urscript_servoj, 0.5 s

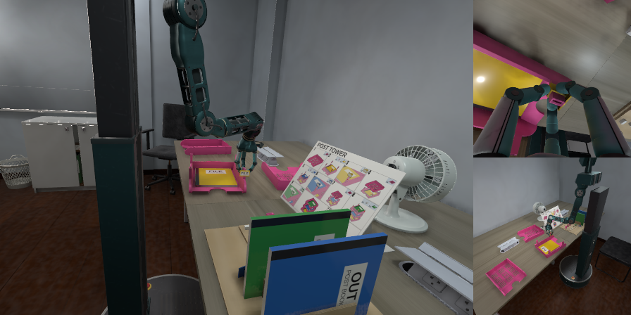R joints -24 5 92 32 -82 121, 368 186 846, -8 -8 -99, -10 -99 9, 14, tips 0 -13 151, 14 8 152, -15 9 153. Torso joints 789. Base. Camera 29 -840 1211, 27 92 -27, 96 -26 7
servoj([-0.4239, 0.0870, 1.5980, 0.5539, -1.4240, 2.1182])
rq_move(230)
set_thumb([0.000, -0.013, 0.151])
set_index([0.014, 0.008, 0.152])
set_middle([-0.015, 0.009, 0.153])
set_torso([0.789])
set_base([0.000, 0.000, 0.0000])

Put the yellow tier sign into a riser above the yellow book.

servoj([-0.4239, 0.0879, 1.5488, 0.5584, -1.3816, 2.0914])
rq_move(254)
set_thumb([0.000, -0.009, 0.150])
set_index([0.001, 0.001, 0.145])
set_middle([-0.001, 0.001, 0.146])
set_base([0.000, 0.000, -0.0001])
